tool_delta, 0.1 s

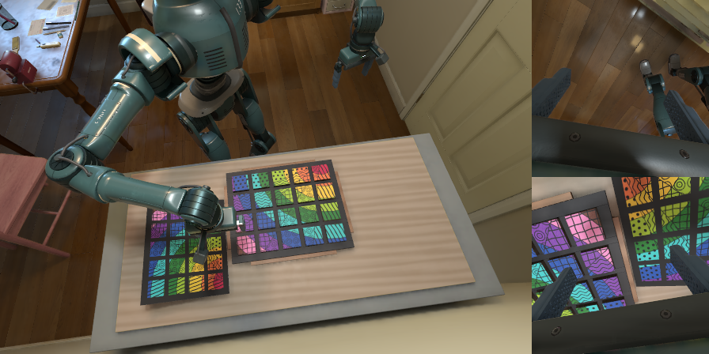R -150 674 150, -1 100 0, -99 -1 -12, 110. L 266 681 681, 2 100 0, -90 1 -43, 110. Base. Camera 820, -4 91 41, 100 4 0

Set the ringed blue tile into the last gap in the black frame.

R500502500500500499500 L500500500 B500500500
